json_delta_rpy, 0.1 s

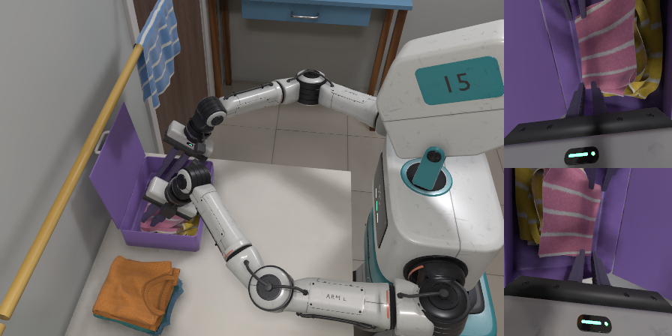R 704 -184 46, 55 20 -81, 83 0 56, 16. L 702 -24 47, 56 -10 -82, -83 0 -56, 16. Base. Camera 337 663 1054, 9 -66 -74, -99 -13 0

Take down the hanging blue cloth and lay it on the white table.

{"right": {"position": {"x": 1.5, "y": -0.3, "z": 2.4}}, "left": {"position": {"x": 1.5, "y": 0.2, "z": 2.5}}}
